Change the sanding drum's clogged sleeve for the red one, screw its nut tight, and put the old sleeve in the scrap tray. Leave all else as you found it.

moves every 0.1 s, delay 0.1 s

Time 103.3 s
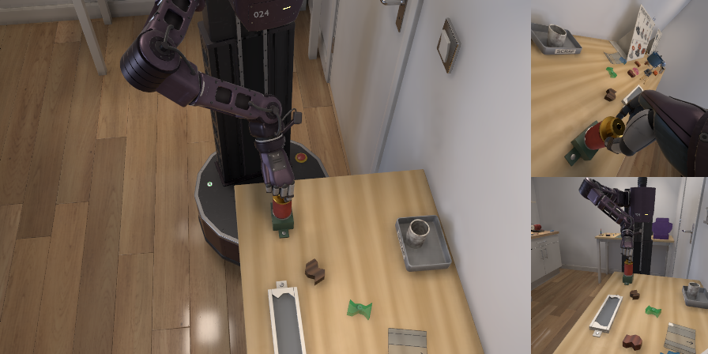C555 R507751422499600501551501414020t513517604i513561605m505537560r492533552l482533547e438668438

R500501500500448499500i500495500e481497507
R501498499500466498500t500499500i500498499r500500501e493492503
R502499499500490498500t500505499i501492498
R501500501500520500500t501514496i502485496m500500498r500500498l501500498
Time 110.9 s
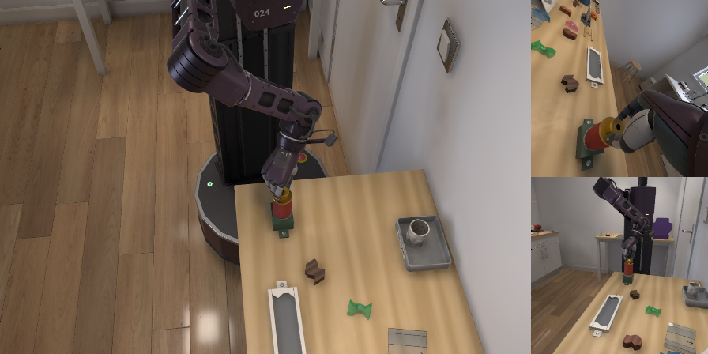C555 R507752422500600500431500427012t513522604i512557605m506537555r492533550l482533545e476664437

R500499502500549500500t501513497i502487497e527497507
R500499502500528500500t500502500i500498500m500500501r500499501l500499501
R500499502500501500500t500498500i500502500r500499501l500499501
R500499502501472500500t500496500i500504500e498488501
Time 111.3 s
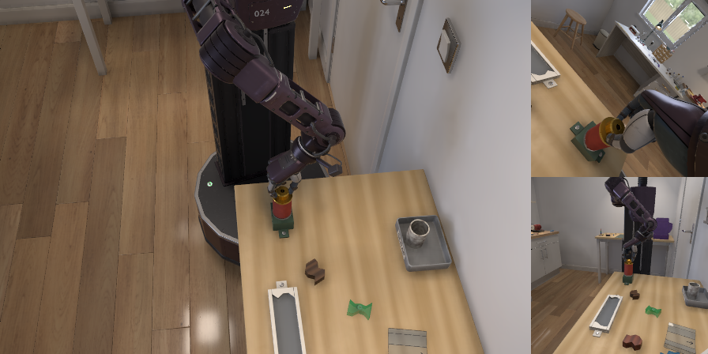C555 R507752421500600499403500474014t513521604i512558605m506537554r492534549l482533544e482663438

R500499502500452500500
R500499502500443500500e474493495
R500500502500441500500i500500499e464498493
R500500501500442500500t500499500i500499500m500500502r500500502l500500501e455503493
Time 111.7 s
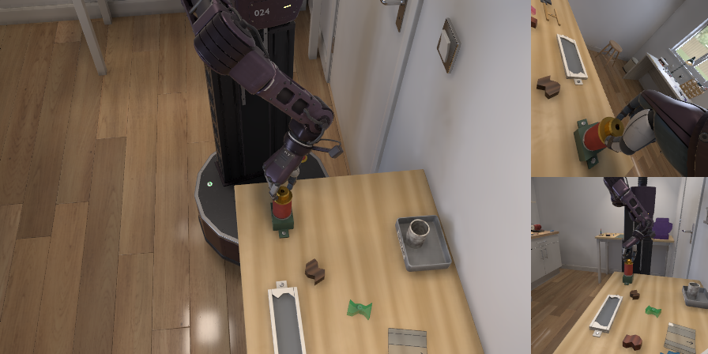C555 R507752422500600500432500427018t513518604i512561605m506537555r492533549l482533544e478659438

R501499501500442500500i501500500m500500505e443512494
R501500502501443499500i500501500r500500504l500500503e428521497
R501500501500443499500i500501500m500500505e426526504
R500500500500442499500r500501503l500500503e431524510
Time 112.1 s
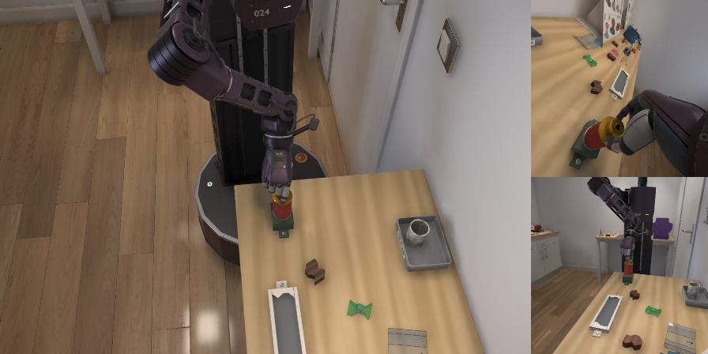C555 R507752422500600501517501401019t513517604i513561605m506537559r492533552l482533546e449665436

R500499500499442500500t500505500i500496500m499500503r500501503l501500503e443518514
R499499500500443500500e462506512
R501500500500450499500i500496500e484495506
R502497498500471498500t500501500i501497500
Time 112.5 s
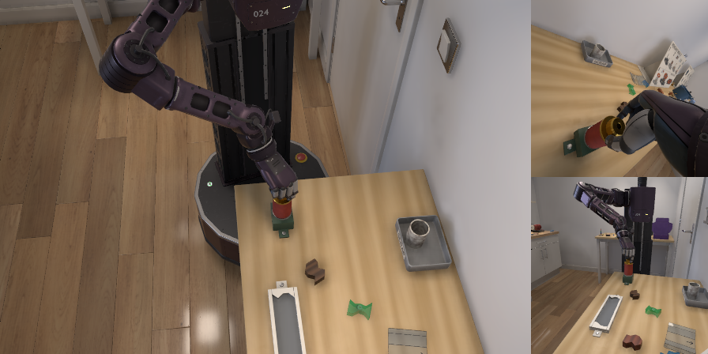C555 R507753423498600500578502437016t513520604i512561605m505536562r492534555l482533549e434670439

R502499499500496499500t500508498i501490498m500500498r500500498l500500499
R501501501500526500500t501517495i502483495m500500497l500500498
R500500501500548500500t502522493i503481494r500500497
R499499499499558499500t504523492i503480493m500500497l501500498
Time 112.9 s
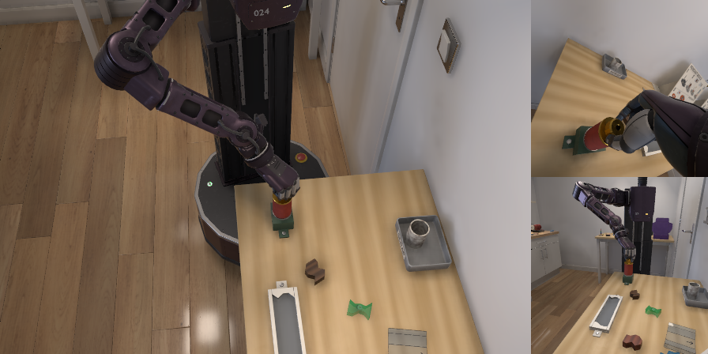C555 R507752422499600500584501446013t511521604i513557605m505536561r492534554l482533549e432671440

R500499500499560500500t504521493r500500498l501500498e526522492
R501500501500559500500m501500497r500500498e544503486
R502500502500557500500r500500498l500500498e565473483
R501500501500558501500
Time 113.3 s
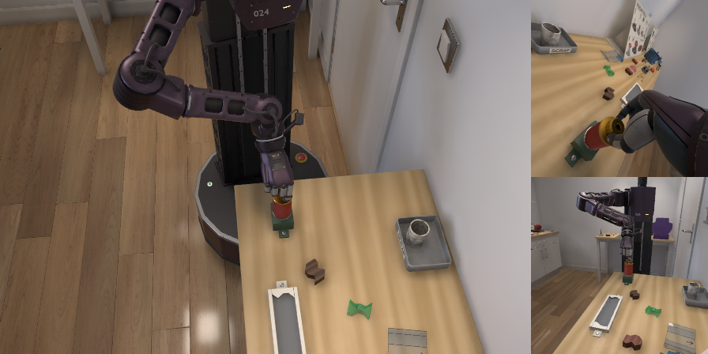C555 R507752422500600501518501402012t512523604i513557605m505536558r492534552l483533547e440681438

R500499500499559502500t505520493m500500497r499500498l500500498
R499499501499558502500e567467504
R499499501500558501500r500500498e553481508
R499499501500558500500e541490509
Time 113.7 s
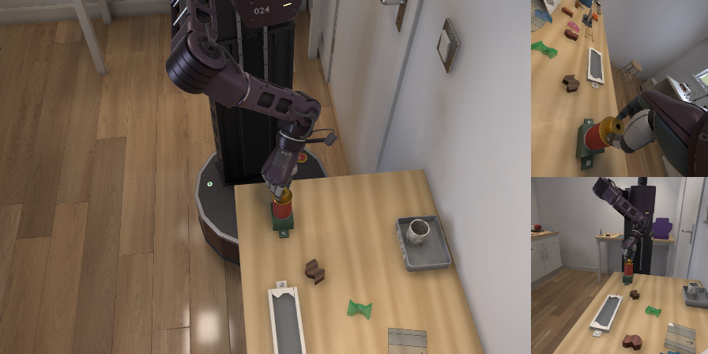C555 R507752422500600500441500419011t513523604i513557605m506537554r492534550l483533545e470665435

R500499501500552500500t501514496i501486496m500501499e533495508
R501499501500531500500t499504499i500497499m500501500r499500500
R501499501500505500500t499499500i500502500m500500501r499500501
R500499502500474500500t500496500i501503500m500499501
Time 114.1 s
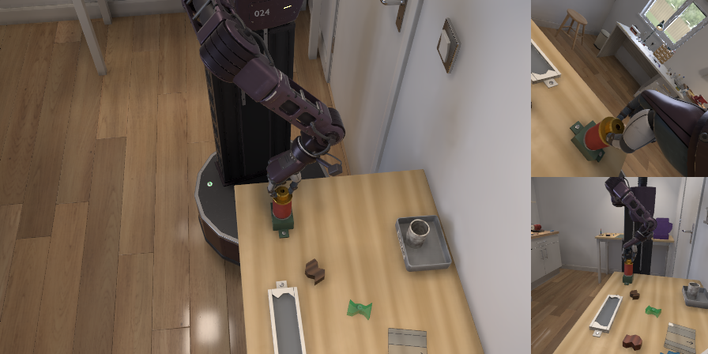C555 R507752422500600500403500475013t513522604i512558605m506537553r492534549l483533544e483663438

R499499502500453500500t500497500
R500500502500443500500e477491496
R500500501500442500500e468497494
R500500501500442500500t500498500i500499500m500500501l500500501e457503493
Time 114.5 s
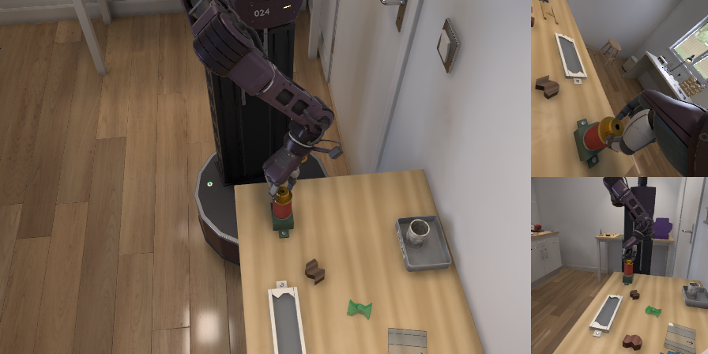C555 R507752422500600500430500428017t513519604i513561605m506536554r491534550l482533544e478659438

R501499501500442500500i499500500m500500504r500500502l500500502e442510493
R501500502500443500500m500500505l500499502e432522497
R501499501500443499500m500500505l500500501e427525504
R500499501500442499500i500501500m500500504r500500502l500500501e431522510
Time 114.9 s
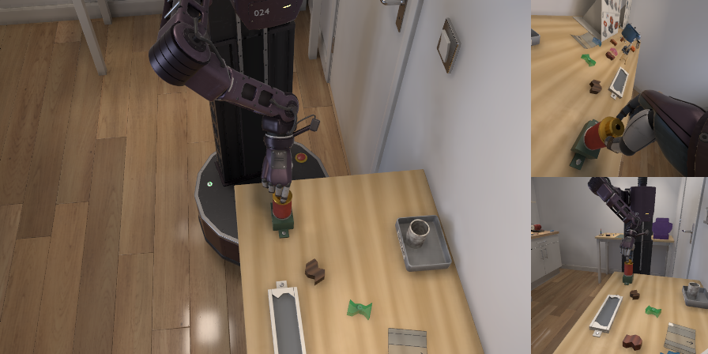C555 R507752422499600501505501400019t513517604i513561605m506536558r491534551l482533546e457663435

R500499500500443499500t499504500i500496500m500500503r500500504l500501504e443517513
R500500500500444500500e461509512
R500500500500449499500i500501500e484495506
R501498499500468498500t500503500e496492502
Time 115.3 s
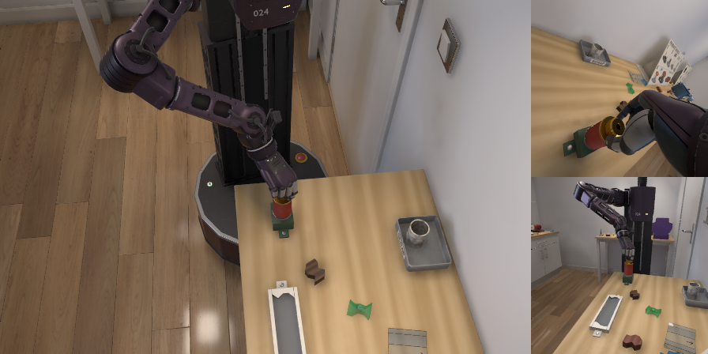C555 R507753422498600500582502442015t512520604i512560605m506536562r491533555l482533550e434669440

Rt501504499i501494499l501500500
R501501500500498500500t501512497i502485497m500500498r500500498l501500498
Rt502519494i503478494m500500497
Rt502520493i503480493r500500497
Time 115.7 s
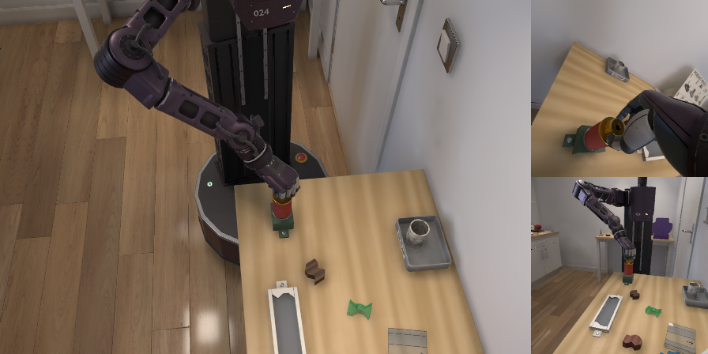C555 R507752422500600500591500459013t513521604i513558605m506536562r491534555l482533550e434667440

Rt502521493i503480493m500500497l500500498
Rm500500497r500500498
R501500502500514500500r500500498l500500498
R501500502500536500500t501521493m500500497r500500498l501500498
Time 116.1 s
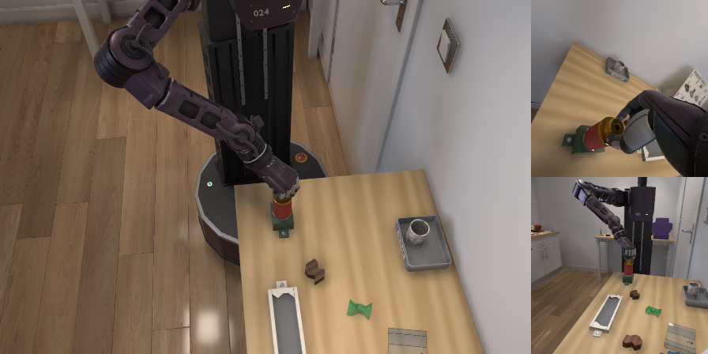C555 R507752422499600500588501453012t512522604i513556605m506536557r492533552l482533547e432670440

R500500501500553500500e498538502
R500500500499558500500t504521493m500500498r500500498l500501498
R501500500499560500500e533518490
R501500501500559500500t505521493m500501498r500501498l500500498e551495485
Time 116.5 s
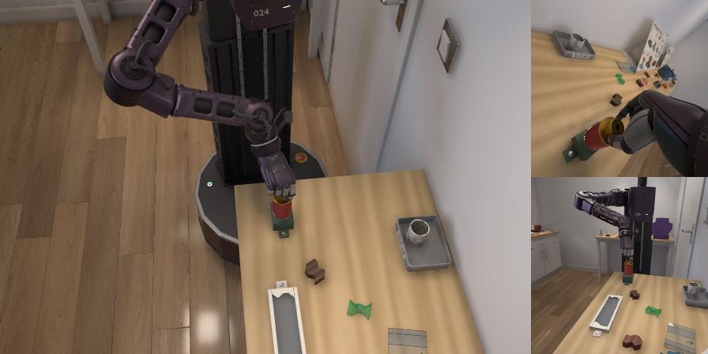C555 R507752422500600501541501409012t511522604i514557605m506536555r492533550l482534545e433680440

R502501502500558500500
R501500501500557501500l500501499
R499499501499559502500e579455499
R499499501500559502500t506520493m500501500r500501499e565470506
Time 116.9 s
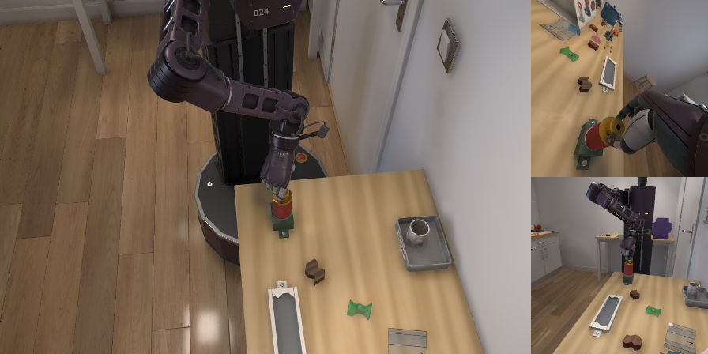C555 R507752422501600501461501408012t511523604i514557605m506537553r492534548l482534543e458672435

R500499501500559501500e552484509
R500499501500558500500t505519494i502481494e539492509
R501499501500544500500t502510498i501491498e525499506
R501499501500522500500t499500500i500501500m500499500r500499501
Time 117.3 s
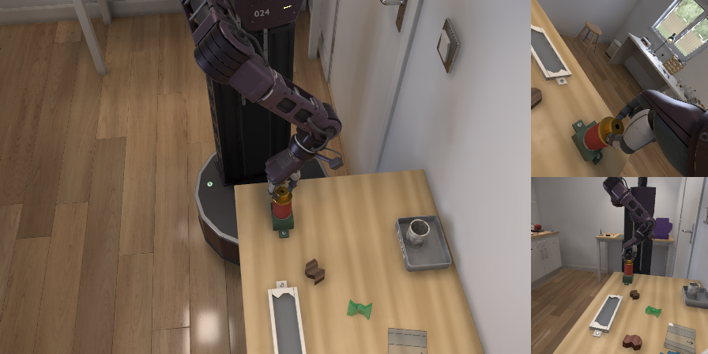C555 R507752422500600500406500465013t513522604i514557605m506538553r492535548l482535543e480663438

R500500501500492500500t499497500i500502500
R500500501500464500500t500497500i500502500e499485502
R500499501500447500500e490483500
R500499502500442500500i500501500e470495494
